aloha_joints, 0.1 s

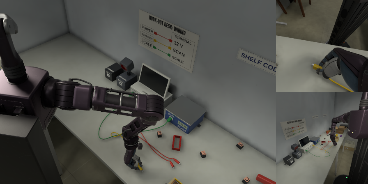R joints 49 79 -122 109 -124 48 112, 120 -417 22, -1 -63 -78, -56 65 -51, 3, tips 13 28 104, 13 48 105, 6 38 53, -8 34 48, -18 34 43. Torso joints 849. Base. Camera -549 -509 1139, 73 11 -68, 16 -99 1
[0.852, 1.373, -2.125, 1.895, -2.156, 0.840, 1.953, 0.03, 0.013, 0.028, 0.104, 0.013, 0.048, 0.105, 0.006, 0.038, 0.053, -0.008, 0.034, 0.048, -0.018, 0.034, 0.043, 0.849, 0.000, 0.000, 0.000]

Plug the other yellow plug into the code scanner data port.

[0.868, 1.363, -2.125, 1.843, -1.991, 0.835, 1.789, 0.15, 0.013, 0.019, 0.104, 0.013, 0.058, 0.105, 0.006, 0.037, 0.055, -0.008, 0.034, 0.050, -0.018, 0.034, 0.044, 0.849, 0.000, 0.000, 0.000]
